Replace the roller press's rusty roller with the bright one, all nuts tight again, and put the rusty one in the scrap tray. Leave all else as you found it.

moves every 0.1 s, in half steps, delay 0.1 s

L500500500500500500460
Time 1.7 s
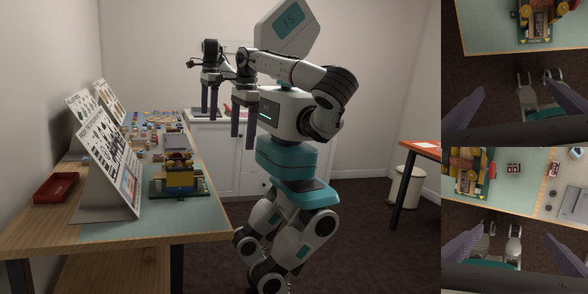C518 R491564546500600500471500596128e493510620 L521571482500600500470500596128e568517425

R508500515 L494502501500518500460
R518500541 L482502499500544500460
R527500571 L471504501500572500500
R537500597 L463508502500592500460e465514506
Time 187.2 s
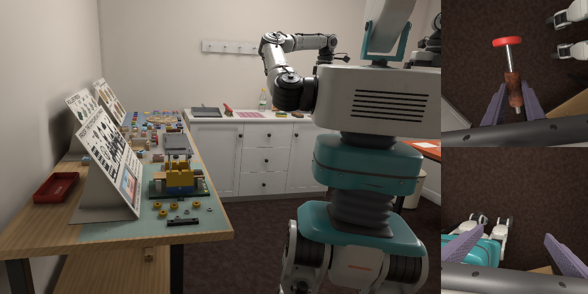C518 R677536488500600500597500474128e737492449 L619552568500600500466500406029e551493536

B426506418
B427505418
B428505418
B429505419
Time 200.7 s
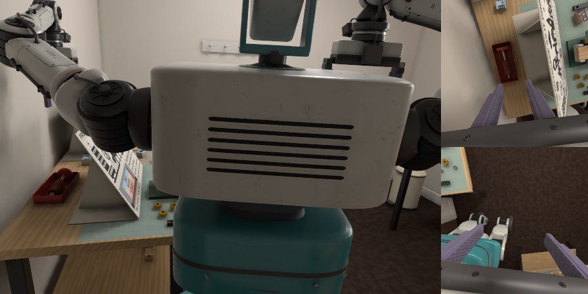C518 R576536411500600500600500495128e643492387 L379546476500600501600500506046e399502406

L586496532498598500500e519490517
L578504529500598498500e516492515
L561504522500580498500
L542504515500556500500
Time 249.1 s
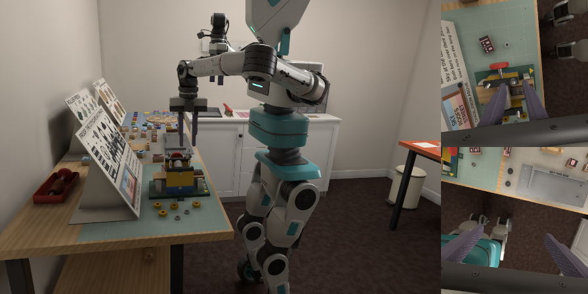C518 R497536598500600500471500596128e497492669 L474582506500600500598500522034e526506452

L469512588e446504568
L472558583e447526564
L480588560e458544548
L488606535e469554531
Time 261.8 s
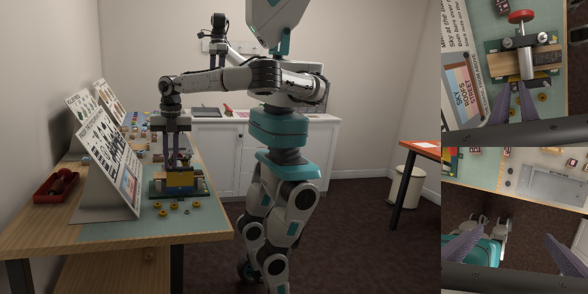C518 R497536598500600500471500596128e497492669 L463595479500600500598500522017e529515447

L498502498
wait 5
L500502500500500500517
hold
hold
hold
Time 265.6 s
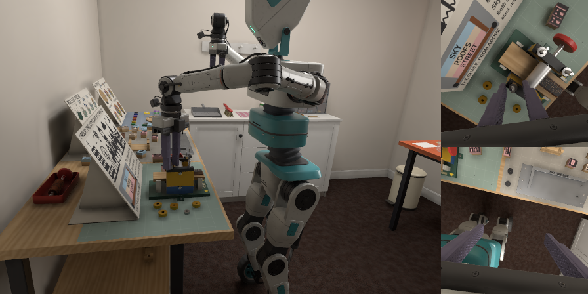C518 R497536598500600500471500596128e497492669 L463595480500600500553500585034e529512447

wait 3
L500486500
L500472500
L500462500
L503458496
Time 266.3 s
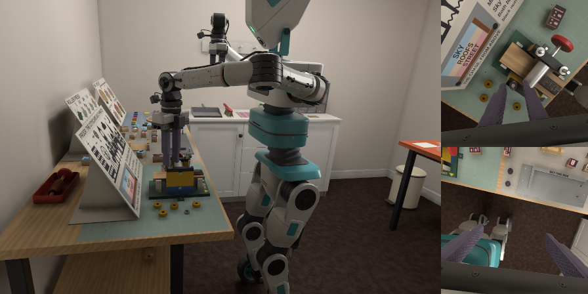C518 R497536598500600500471500596128e497492669 L463590480500600500553500585034e530510447

L512466478
L525482457
L539508437e547502463
L544532426e555510458
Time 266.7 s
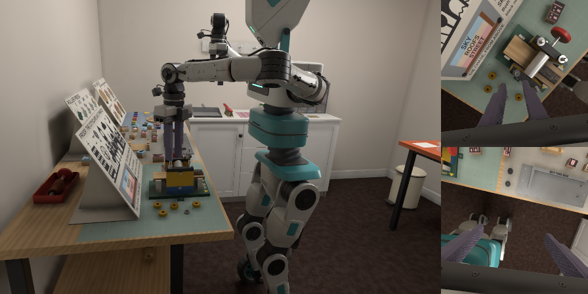C518 R497536598500600500471500596128e498492669 L469586471500600500553500585034e537509442

L542556432
L536574443
L531582448
L528580454
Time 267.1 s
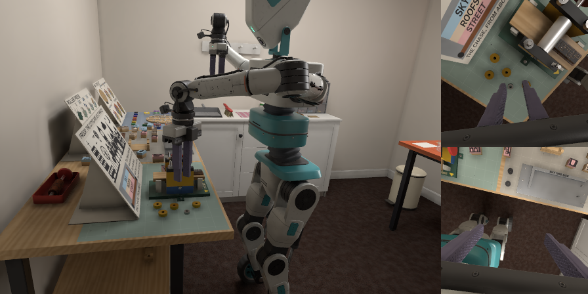C518 R497536598500600500471500596128e498492669 L477601457500600500553500585034e546516435

L522564463
L514544474e511510494
L508522487e502502498
L501506496
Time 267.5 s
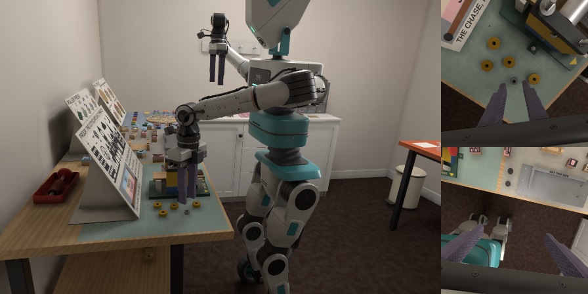C518 R497536598500600500471500596128e498492669 L480611452500600500553500584034e549520433

hold
hold
L500522502
L497544504
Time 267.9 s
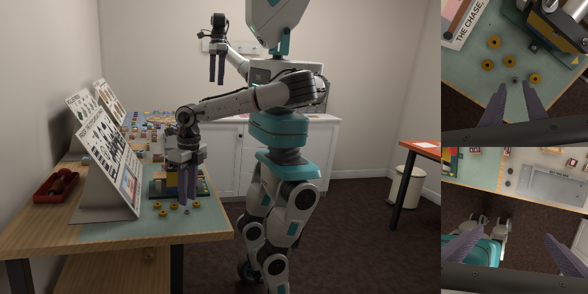C518 R497536598500600500471500596128e497492669 L480613452500600500554500584034e549521433

L498548502
L500536500
L500518500
L500506500
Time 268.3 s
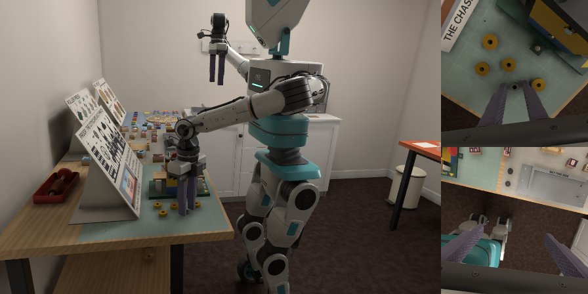C518 R497536598500600500471500596128e497492669 L480621452501600500553500585034e547524434

hold
L500500500500500500466
hold
hold
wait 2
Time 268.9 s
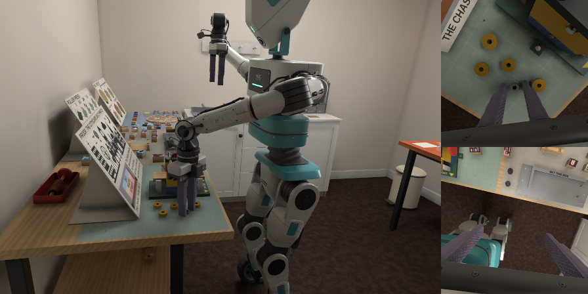C518 R497536598500600500471500596128e497492669 L480621452500600500553500585019e547524434

hold
hold
hold
L500468502
L499434506
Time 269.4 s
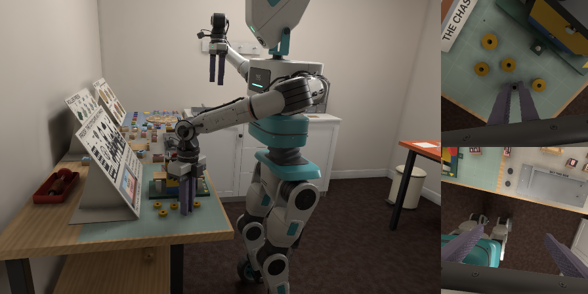C518 R497536598500600500471500596128e497492669 L480619452500600500553500585016e547523433

L500408526e506458501
L499396546e499452506
L496392560e492454511
L497398568e485456516
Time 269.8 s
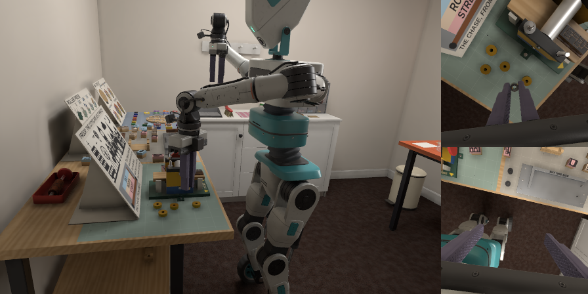C518 R497536598500600500471500596128e497492669 L480599459500600500553501585016e549516434

L498416585e474460522
L496440597e463468528
L497478581e465478527
L498508552e475494518
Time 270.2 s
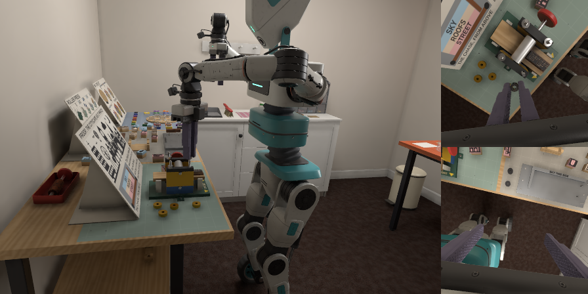C518 R497536598500600500471500596128e497492669 L479584479500600499553501584016e541506440

L498512524
L501506506
hold
L500500500
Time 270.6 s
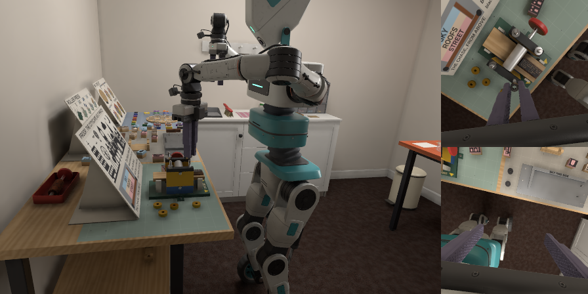C518 R497536598500600500471500596128e498492669 L479585482500600500553500585016e540507441

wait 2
L500514500
L498526500
L498532500
L500532500
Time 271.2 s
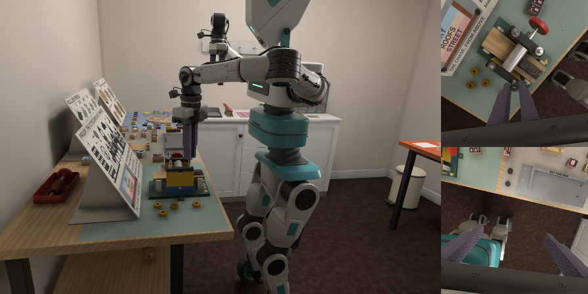C518 R497536598500600500471500596128e498492669 L479588482500600500553500585016e539508441

L500528500
L500524500
L500514500
hold
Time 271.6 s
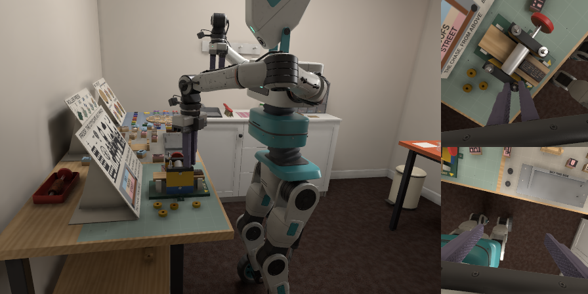C518 R497536598500600500471500596128e498492669 L479594482501600500553500585016e538511440

hold
L500500500500500500518
hold
hold
hold
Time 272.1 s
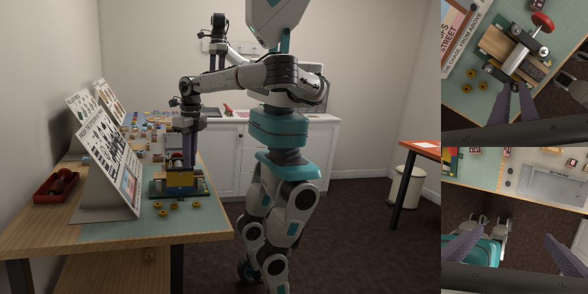C518 R497536598500600500471500596128e498492669 L479595482500600500553500585034e538511440

hold
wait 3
L500488500
L500474500
L500462500
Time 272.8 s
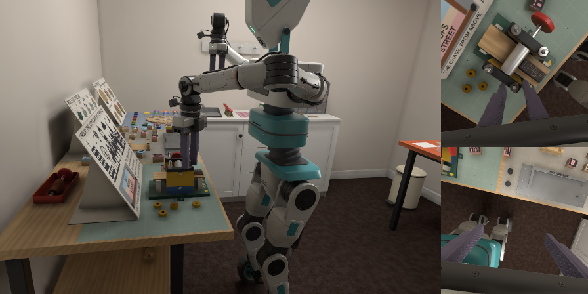C518 R497536598500600500471500596128e497492669 L478593482500600500553500585034e539510440

L499458496500496500508
L488466474500474500500e508482499
L476480446500450500500e509488497
L464504421500434500500e503506496
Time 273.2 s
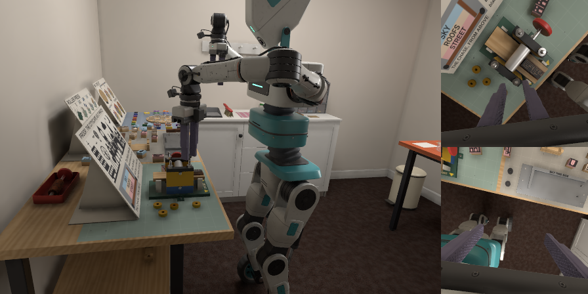C518 R497536598500600500471500596128e497492669 L477585478500600500542500591042e541507440

L458526408500424500500e496516497
L462552413500422500500e492524499
L466572424498422500500e483532503
L469584432498424500500e479538507
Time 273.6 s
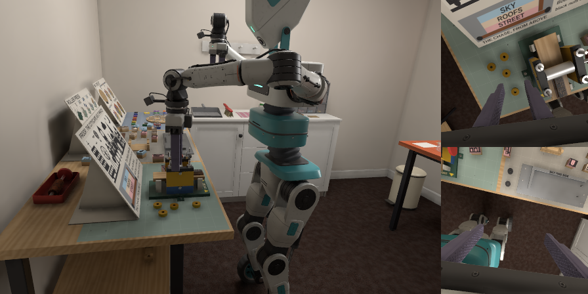C518 R497536598500600500471500596128e498492669 L469593460501600501486500599042e538512440

L472584439498428502500
L479570452498442502500
L485552465498458502500
L491526482500478502500
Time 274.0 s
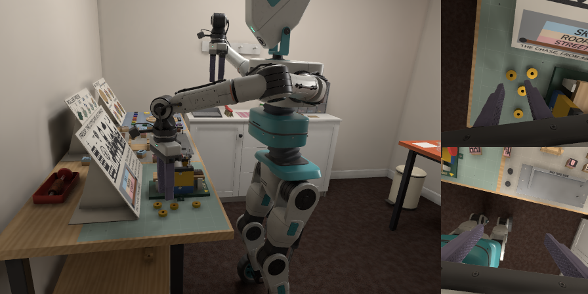C518 R497536598500600500471500596128e498492669 L464608448501600500444501583042e535519441

L497508495
hold
hold
L500524500
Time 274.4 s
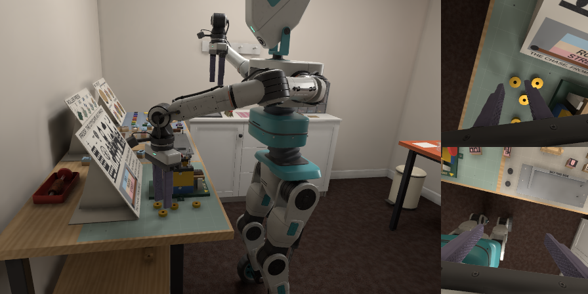C518 R497536598500600500471500596128e498492669 L463611446501600500436500577042e534521442

L498546502
L500548502
L498534500
L500518500
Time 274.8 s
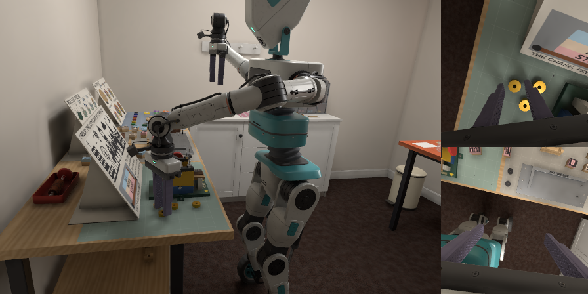C518 R497536598500600500471500596128e497492669 L462619446501600500436500577042e533525443

hold
hold
L500500500500498500460
L500502500500500500460
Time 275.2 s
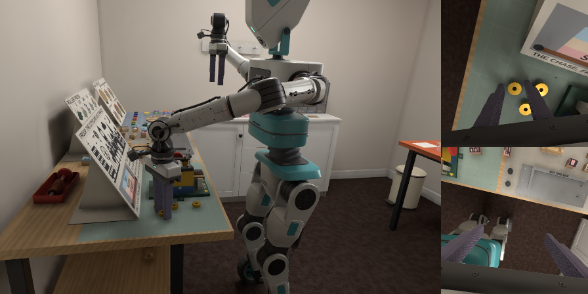C518 R497536598500600500471500596128e497492669 L462621446500600500435500576042e532526443

L500502500500500500460
hold
L500500500500500500473
hold
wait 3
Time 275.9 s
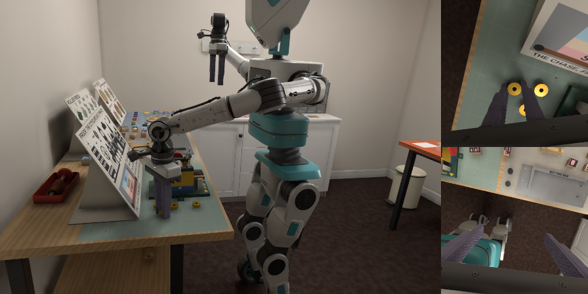C518 R497536598500600500471500596128e497492669 L462621446500600500436500577027e532527443

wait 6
L500468502500486500500e504474499
L501434506498470500500
L506408527500458500500
L512398551500450500500
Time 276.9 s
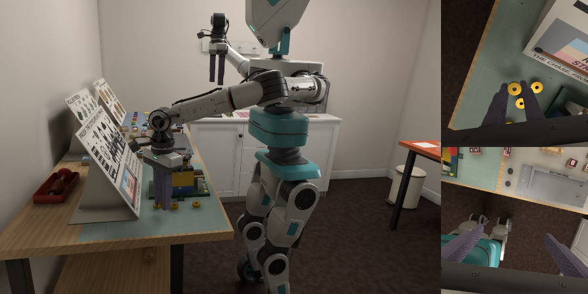C518 R497536598500600500471500596128e497492669 L463609449500600500422500562027e534519442

L512394563500448500500e514438502
L515400571500446498500e506438511
L518420588502444498500e499448516
L521444605502444498500e493456521
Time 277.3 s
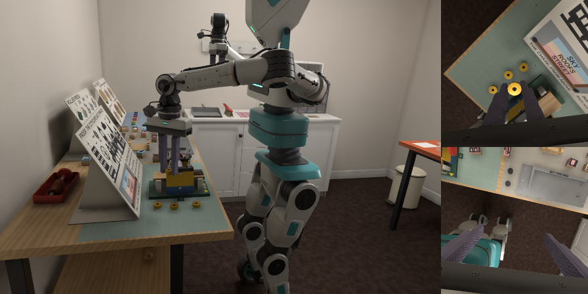C518 R497536598500600500471500596128e497492669 L465589462500600499405500531027e536509442

L524468613500446498500e486464526
L523484619500446500500e476468533
L523490621502446500500e473470538
L524494615502448500500e471472544
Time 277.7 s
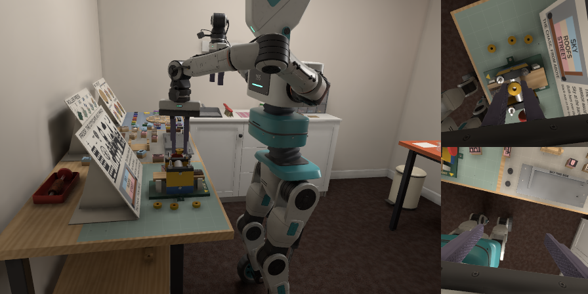C518 R497536598500600500471500596128e497492669 L471583491500600499401500485027e532498451

L518506586502456500500
L512518553502466500500
L504516525502480500500
hold
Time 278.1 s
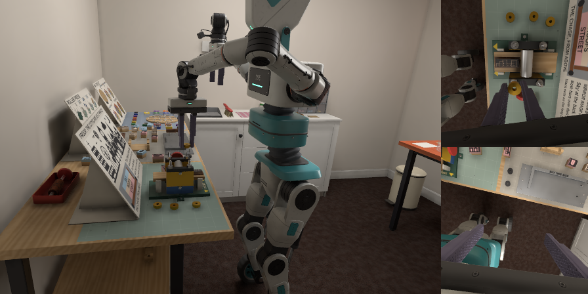C518 R497536598500600500471500596128e497492669 L474585504500600499408500461027e528496456

L500500500
hold
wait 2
L500514500
L500528500
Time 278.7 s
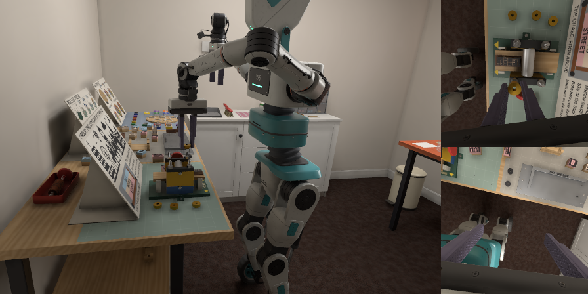C518 R497536598500600500471500596128e497492669 L474585504500600500408500460027e527496456

L500532500
L498526500500506500500
L500516500500538500500
L500504500500566500500e499510496
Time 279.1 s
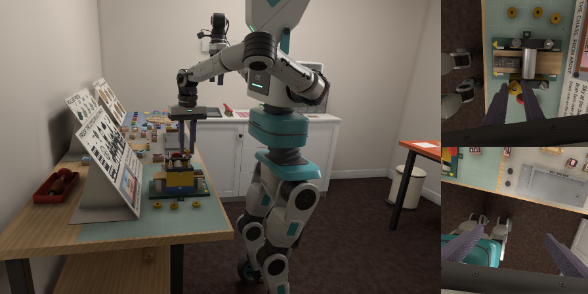C518 R497536598500600500471500596128e497492669 L474591504500600500408500462027e526499456

L500502498500550500500
L500502498500520500500
hold
hold
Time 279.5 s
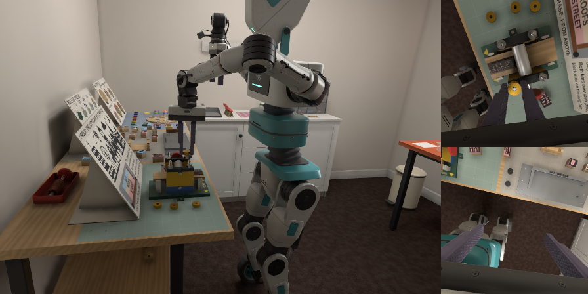C518 R497536598500600500471500596128e498492669 L474591504500600500400500494027e526500456

L502504498500550500500
L502504498500600500500e499516492
L502504498500618500500
L502504498500618498500
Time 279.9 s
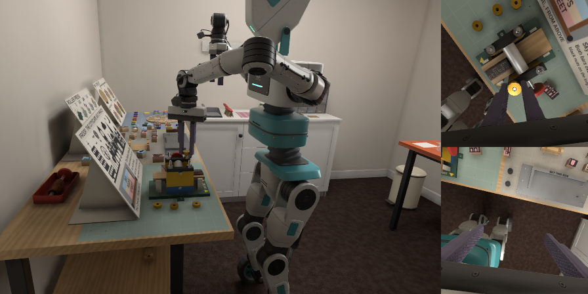C518 R497536598500600500471500596128e498492669 L474592504500600500405500530027e526502455

L502504498500620498500e499516494
L503504496500620500500
L503504496500620500500
L503502496500620498500e501514494
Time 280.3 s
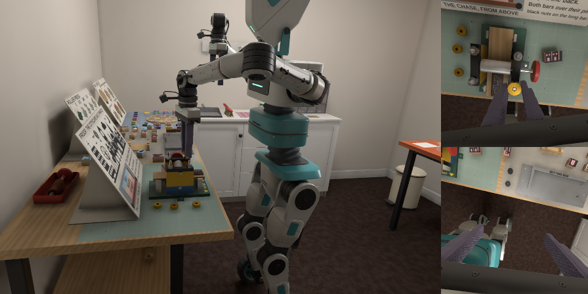C518 R497536598500600500471500596128e498492669 L474592504500600500475500597027e526507452

L503502496500620498500
L503502496500618500500
L503502496500618500500e498512498
L503502496498620498500
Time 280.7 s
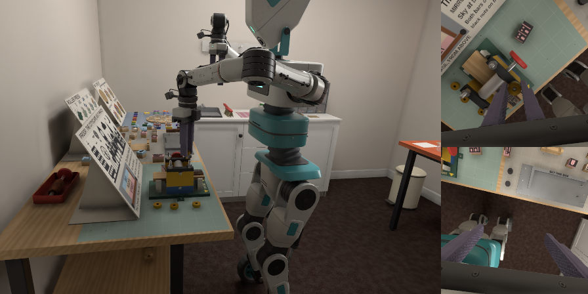C518 R497536598500600500471500596128e498492669 L474592504500600500550500586027e526510452

L503502496498620498500
L503500496500620500500e501510496
L503500496500620500500
L503500496498620500500e498508500
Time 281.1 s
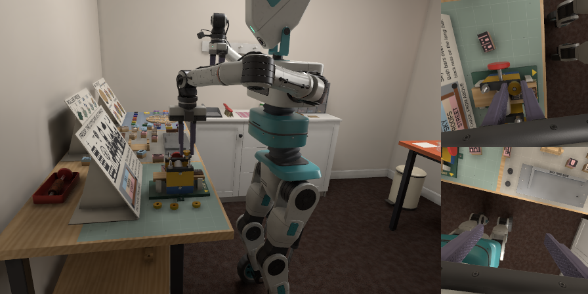C518 R497536598500600500471500596128e497492669 L474592504500600500600500503027e525512451

L503500496498618500500
L503500496500618500500e500508498
L503500496500620498500
L503500496498620500500
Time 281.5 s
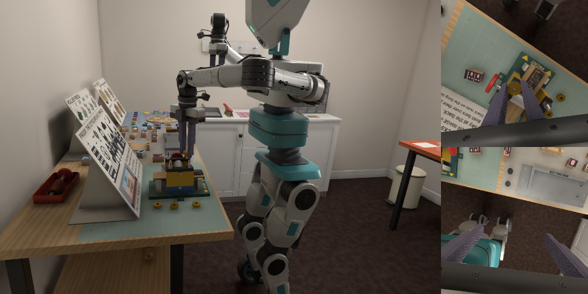C518 R497536598500600500471500596128e498492669 L474592504500600500565500424027e525515451

L503500496500620500500e500506498
L503500496500620498500
L503500496498618500500
L503502496500610500513e498504502
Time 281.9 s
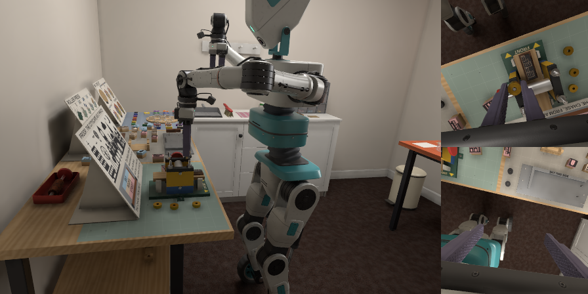C518 R497536598500600500471500596128e498492669 L474592504500600500480500402027e525517450

L503500496498570498500
L503500496498526498500
L500500500
L500500500500492500500
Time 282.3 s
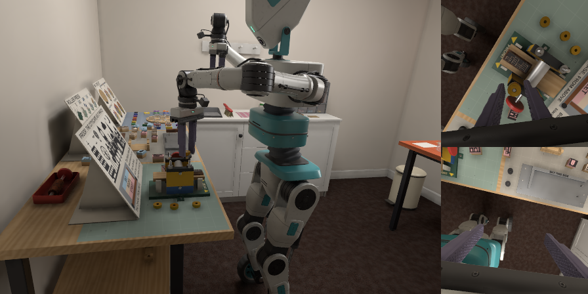C518 R497536598500600500471500596128e497492669 L474592504501600500441500419040e525517450

L500500502500450500500
L500500500500404502500
L500500500500384502500e500492502
L500500500500382500500
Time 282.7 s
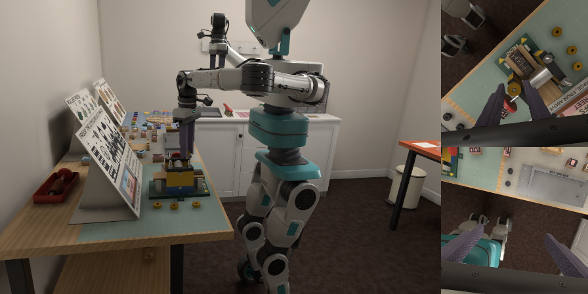C518 R497536598500600500471500596128e497492669 L474592504500600500486500401040e525516450

L500500500500382500500e499486504
L500500500500382500500
L500498500500382500500
L500500500500382500500e497490506
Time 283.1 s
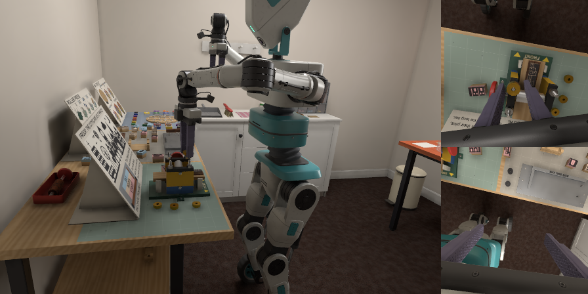C518 R497536598500600500471500596128e497492669 L474592504500600500569500427040e525514450

L500500500498382500500
L500498500500382500500
L500500500500382500500e502488502
L500500500500382500500
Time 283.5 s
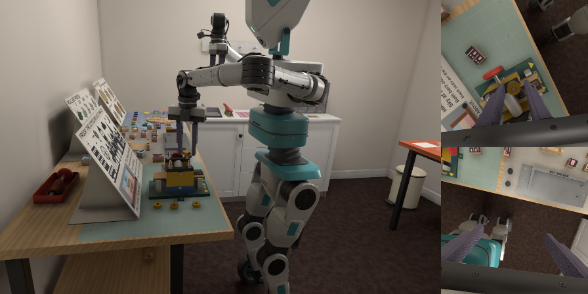C518 R497536598500600500471500596128e497492669 L474592504500600500600500508040e525512451

L500500500498382500500
L500500500500380500500e499488504
L500500500500380500500
L500500500500382500500e499484506
